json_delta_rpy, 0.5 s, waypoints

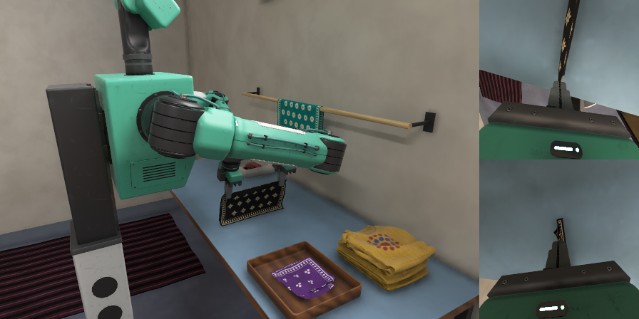R 590 109 136, 0 23 -97, 0 -97 -23, 2. L 348 109 135, -1 23 -97, -1 -97 -23, 2. Base. Camera -109 -902 637, 43 85 -31, 89 -46 -3

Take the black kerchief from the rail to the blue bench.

{"right": {"position": {"x": 0.5, "y": -78.4, "z": -67.7}, "rotation": {"roll": 14.7, "pitch": 0.4, "yaw": 0.1}, "grip": 0.00}, "left": {"position": {"x": 0.9, "y": -77.8, "z": -67.0}, "rotation": {"roll": 14.2, "pitch": -0.3, "yaw": 0.1}, "grip": 0.04}, "base": {"forward": 0.0, "left": 0.1, "turn_left": 0.0}}
